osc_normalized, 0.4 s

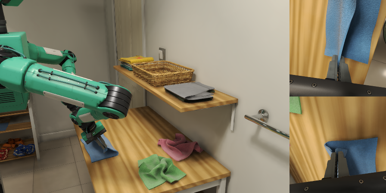R 436 -65 70, 46 7 -88, -88 -1 -47, 3. L 405 179 82, 45 -8 -89, -89 0 -45, 3. Base. Camera 228 -1192 679, 34 89 -30, 93 -37 -2

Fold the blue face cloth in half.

[-0.109, -0.012, -0.155, -0.006, -0.265, 0.003, 0.94, -0.149, -0.011, -0.191, -0.002, -0.267, 0.002, 1.00, 0.000, 0.000, 0.000]
